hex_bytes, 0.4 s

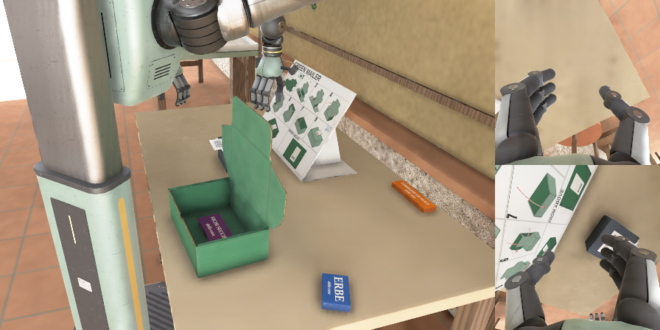R 78 436 1262, 0 100 0, -61 0 -79, 73, tips 0 -46 145, 23 44 146, 0 45 147, -23 45 146. L -273 493 1452, 0 100 -1, -89 0 46, 70, tips 0 44 145, 23 -42 147, 0 -43 147, -23 -42 147. Base. Camera 631, 1 47 88, 100 -1 0

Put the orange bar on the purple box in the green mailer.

B2FA4B9EB7FC7FF97380A80083E8008007DA8008007DE8008007DA8008037FA7FE80080080071C800800800800800800800800800800800800800800800
